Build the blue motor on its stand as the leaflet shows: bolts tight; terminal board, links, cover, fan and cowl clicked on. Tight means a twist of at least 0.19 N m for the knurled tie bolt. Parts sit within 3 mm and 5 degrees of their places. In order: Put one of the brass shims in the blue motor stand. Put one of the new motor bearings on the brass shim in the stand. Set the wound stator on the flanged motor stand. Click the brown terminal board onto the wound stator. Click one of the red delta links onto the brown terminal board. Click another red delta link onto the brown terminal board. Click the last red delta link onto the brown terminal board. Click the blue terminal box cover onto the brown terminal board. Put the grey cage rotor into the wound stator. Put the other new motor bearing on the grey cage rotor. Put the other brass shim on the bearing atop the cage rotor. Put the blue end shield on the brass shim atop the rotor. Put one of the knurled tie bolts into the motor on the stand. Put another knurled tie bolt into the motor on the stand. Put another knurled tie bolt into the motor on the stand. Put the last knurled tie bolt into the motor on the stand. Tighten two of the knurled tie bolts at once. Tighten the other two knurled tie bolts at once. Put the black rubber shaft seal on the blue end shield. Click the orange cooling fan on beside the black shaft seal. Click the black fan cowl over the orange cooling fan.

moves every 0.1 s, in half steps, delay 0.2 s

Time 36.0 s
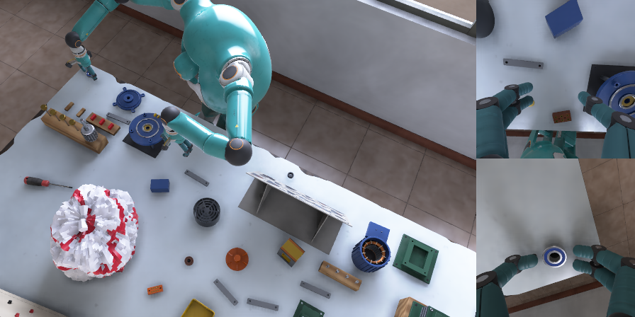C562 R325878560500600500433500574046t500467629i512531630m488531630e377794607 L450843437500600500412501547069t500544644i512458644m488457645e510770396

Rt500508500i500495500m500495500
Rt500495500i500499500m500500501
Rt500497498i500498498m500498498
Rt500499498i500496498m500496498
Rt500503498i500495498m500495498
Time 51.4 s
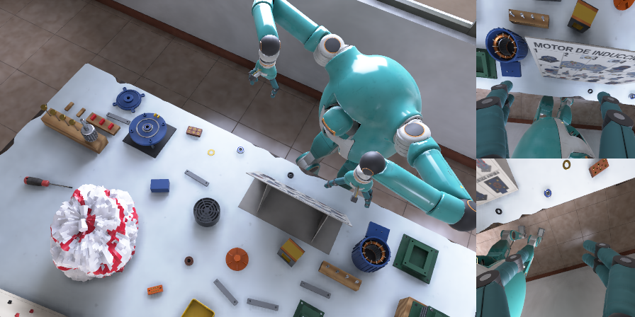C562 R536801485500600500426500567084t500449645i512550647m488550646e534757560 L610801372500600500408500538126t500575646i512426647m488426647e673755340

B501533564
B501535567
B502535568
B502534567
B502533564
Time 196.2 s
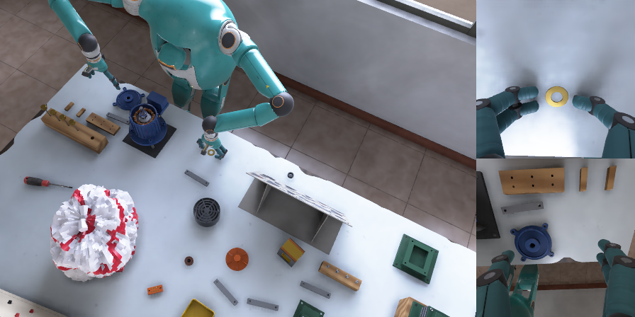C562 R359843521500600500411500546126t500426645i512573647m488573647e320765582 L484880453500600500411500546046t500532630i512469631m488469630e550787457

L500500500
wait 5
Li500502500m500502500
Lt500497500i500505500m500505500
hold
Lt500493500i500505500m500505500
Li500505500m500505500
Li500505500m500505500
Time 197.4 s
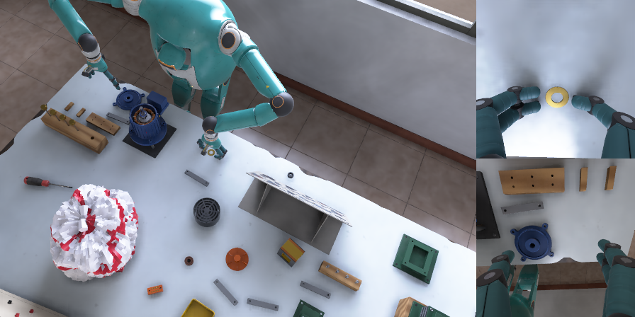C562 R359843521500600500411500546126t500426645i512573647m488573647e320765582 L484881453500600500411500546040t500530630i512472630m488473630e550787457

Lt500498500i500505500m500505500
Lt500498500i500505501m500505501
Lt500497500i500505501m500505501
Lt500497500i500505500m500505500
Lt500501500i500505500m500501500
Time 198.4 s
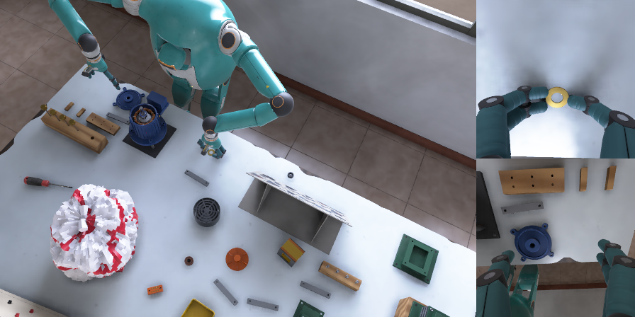C562 R359843521500600500411500546126t500426645i512573647m488573647e320765582 L484880453500600500411500546026t500525630i512482631m488481631e550787457

L500504500
Li500503499m500504499
L500502500
Lt500495498
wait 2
L500496500
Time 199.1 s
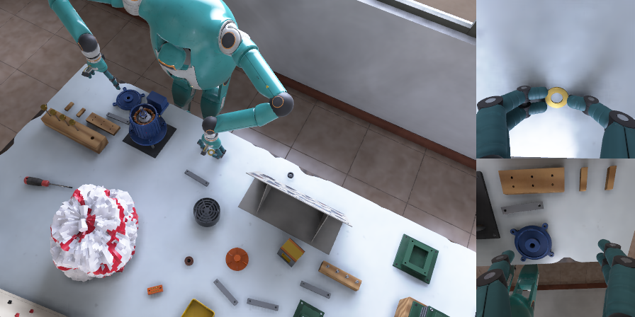C562 R359843521500600500411500546126t500426645i512573647m488573647e320765581 L484881453500600500411500546026t500524630i512482631m488481631e550787457

L500488500
L499482498
L500476500
L500460500502500499500
L498440501
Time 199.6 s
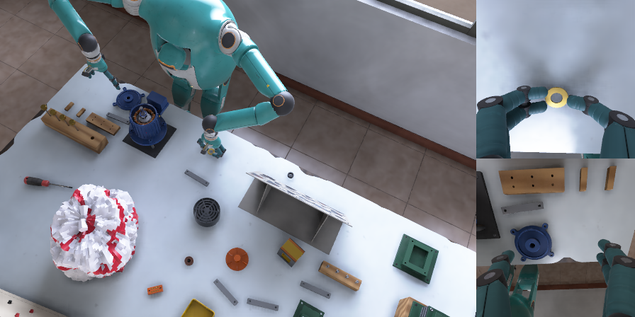C562 R359843521500600500411500546126t500426645i512573647m488573647e320765582 L484878453500600500411500546026t500524630i512482631m488481631e550786457

L488418504
L477402507
L452400511
L427410520
L412420525e425488455
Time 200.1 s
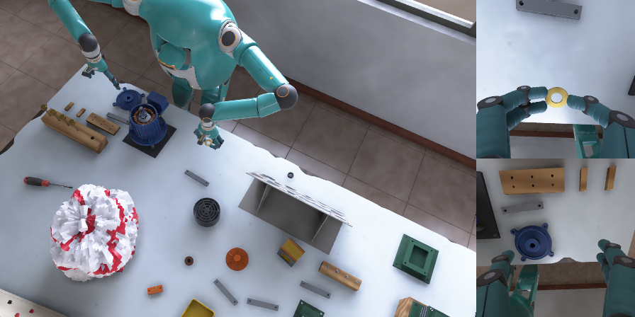C562 R359843521500600500411500546126t500426645i512573647m488573647e320765582 L480857454500600500411500546026t500524630i512482631m488481631e552777458

L406426526e411486454
L405428525
L403428526
L404430527
L404430527
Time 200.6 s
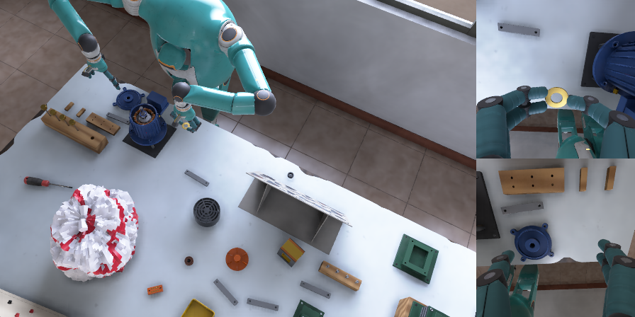C562 R359843521500600500411500546126t500426645i512573647m488573647e320765581 L455835461500600500411500546026t500524630i512482631m488481631e531773447

L401432526
L399438527e390466501
L396452529500502500500
L396468529
L417504523
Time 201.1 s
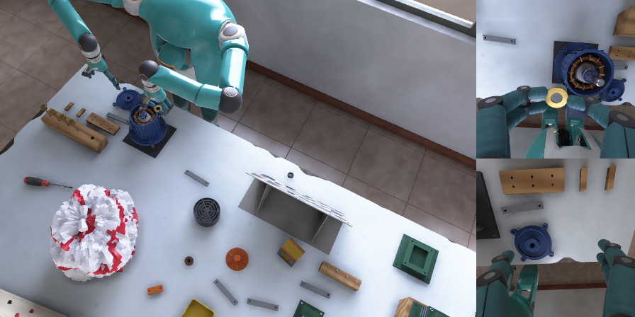C562 R359842521500600500411500546126t500426645i512573647m488573647e320765581 L428817468500600500411500546026t500524630i512482631m488481631e501766444

L444532513501500502500
L474540507
L492530502
L500516500
hold
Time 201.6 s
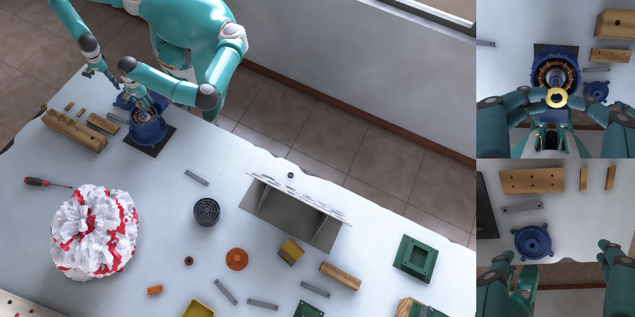C562 R359843521500600500411500546126t500426645i512573647m488573647e320765581 L412821473501600500411501546026t500524630i512482631m488481631e481767447

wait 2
L500502500
L500508500
L500512500
L502512499498500501500
L502510499
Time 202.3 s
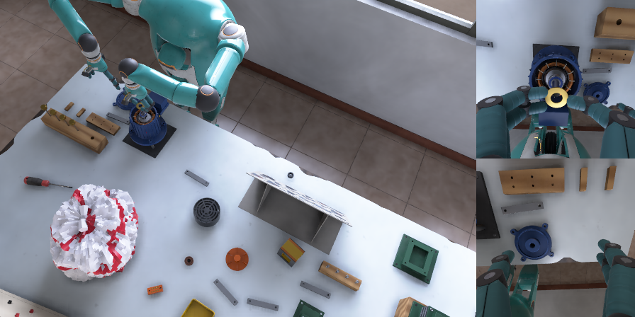C562 R359843521500600500411500546126t500426645i512573647m488573647e320765582 L412823473500600500411500546026t500524630i512482631m488481631e481769446

L500510500
L500510500
L500510500
L500510500
L500508500
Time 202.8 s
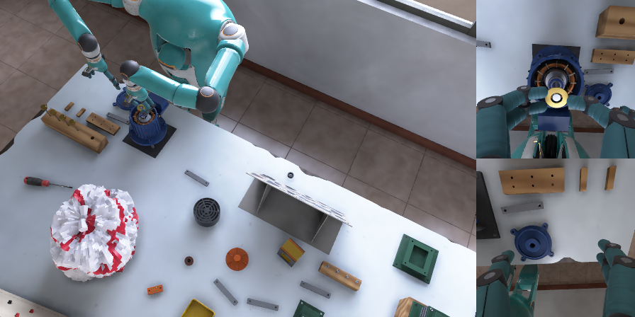C562 R359843521500600500411500546126t500426645i512573647m488573647e320765582 L412826473500600500411500547026t500524630i512482631m488481631e482770446

hold
Lm500505498
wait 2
L500506500
L500516500
L498526501
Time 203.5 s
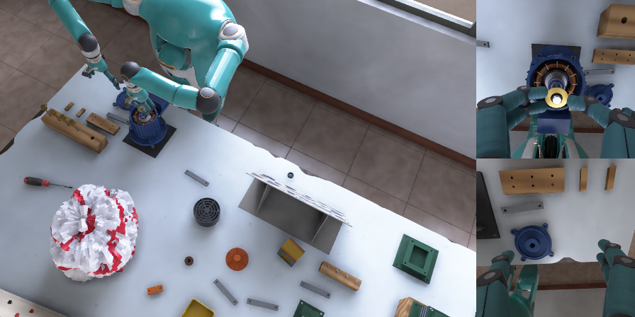C562 R359843521500600500411500546126t500426645i512573647m488573647e320765582 L412827473500600500411500546026t500524630i512482631m488481631e482771446

L498532501502500499500
L500528500
L502522499
L500514500
L500512500
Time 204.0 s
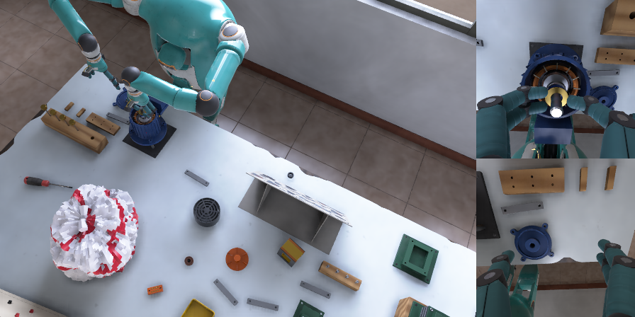C562 R359843521500600500411500546126t500426645i512573647m488573647e320765581 L412834473500600500411500546026t500524630i512482631m488481631e481775446

hold
hold
hold
hold
Lt500498499i500502500m500502499
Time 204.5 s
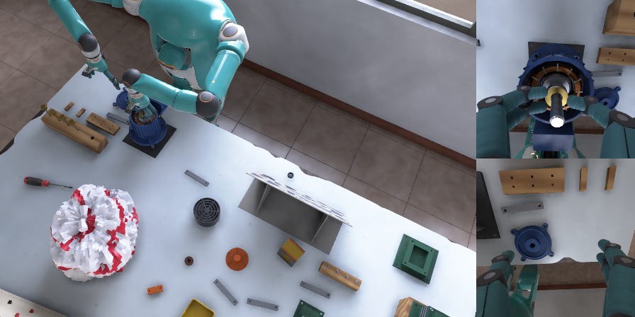C562 R359843521500600500411500546126t500426645i512573647m488573647e320765582 L412836473500600500411500546026t500524630i512482631m488481631e481776446

Lt500501500i500499500m500499500
L500498500t500502500i500498500m500498500
Lt500503500i500496500m500497500
L499498498t500505500i500492500m500493500
Lt500503500
Lt500501500
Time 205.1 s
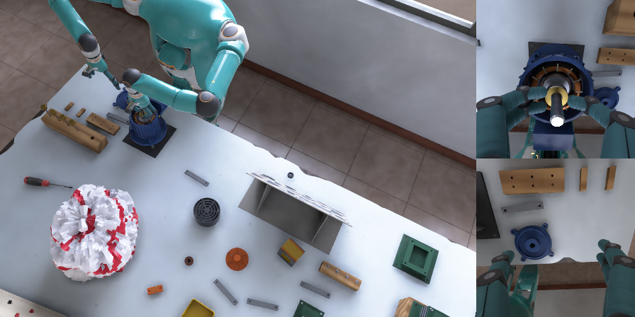C562 R359843521500600500411500546126t500426645i512573647m488573647e320765582 L412836473500600500411500546029t500526630i512480631m488480631e481776446

hold
R502500499t500499500i500501500m500501500 L500498500
R512502501500498500500 L500490500
R525504501500496500500 L500476500
R546508498500492500500 L500454500
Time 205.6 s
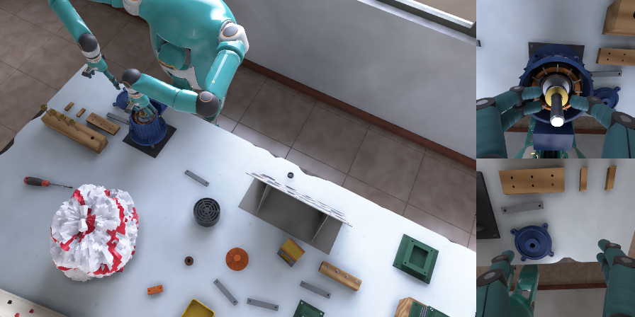C562 R359843521500600500411500546126t500426645i512573647m488573647e320765581 L412836473500600500411500546037t500528630i512473631m488474631e481776446

R569516498500486500500 L500436500
R583536500500480500500 L506420499
R583556500499478498500 L519416497
R554570499499480498500 L555444489
R519572502500486500500e505548470 L592482482500500500500
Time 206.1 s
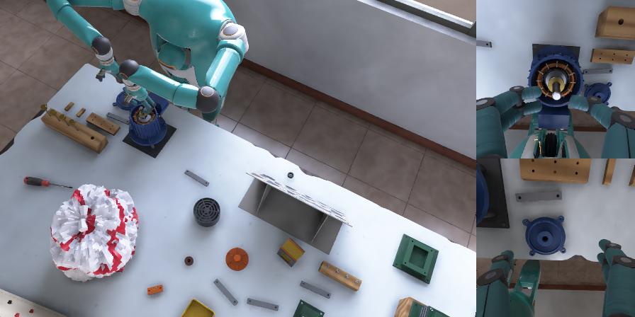C562 R374847521499600500407499536126t500425645i512574646m488574647e320771568 L412822473500600500411500546037t500528630i512473631m488474631e482768446

R504556503e502530490 L608516478e610502486
R502534499499498498500 L606538479
R500516500 L602548479
L600552480
L600554480
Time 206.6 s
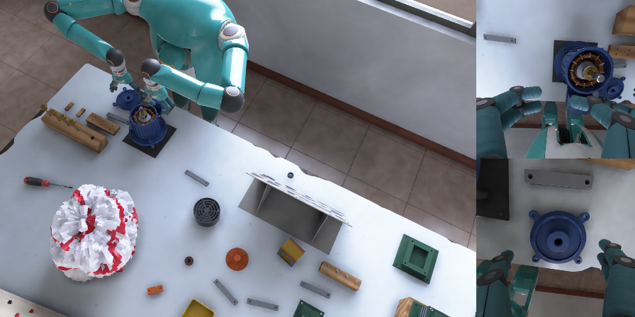C562 R381863521500600500404500526126t500425645i512574646m488574647e321782559 L435818468499600500411499546037t500528630i512473631m488474631e506766443

L600556480
L598556481
L594552481497500499500e600496545
L581544483
L565536487
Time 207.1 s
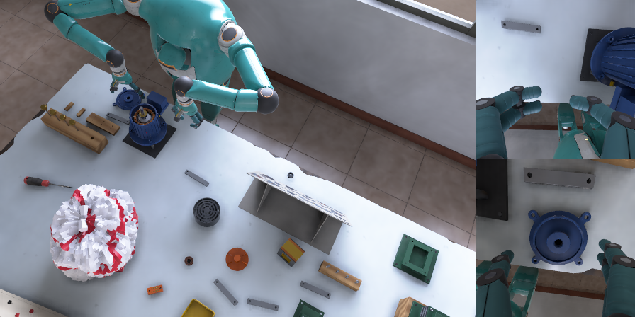C562 R381864521500600500404500526126t500425645i512574646m488574647e321783560 L463833462500600501411499546037t500528630i512473631m488474631e536771450

L545526490
L526516493
L512508498
hold
hold
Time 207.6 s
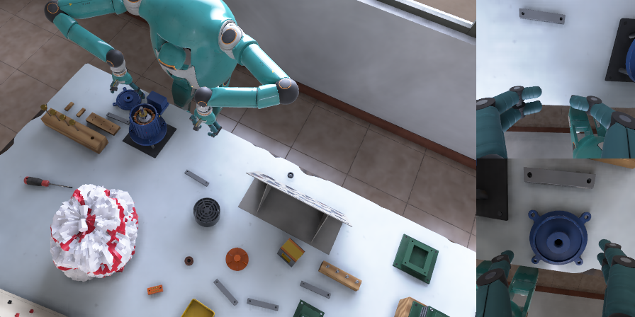C562 R381864521500600500404500526126t500425645i512574646m488574647e321783560 L478842459500600500411500546037t500528630i512473631m488474631e552769459

hold
R496508497498504501500
R494516497499510503500
R495526498501512502500
R495532498500510500500
